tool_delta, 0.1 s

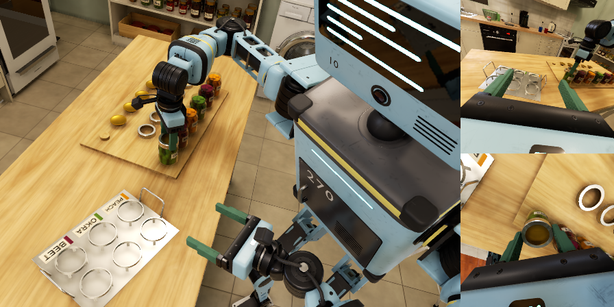R -75 681 723, 0 100 0, -45 0 89, 59. L 46 582 375, -83 17 53, 53 0 85, 92. Base. Camera 786, 11 70 71, 99 -16 0

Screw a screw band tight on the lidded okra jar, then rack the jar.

R500500506500499553490 L500499501 B500500500
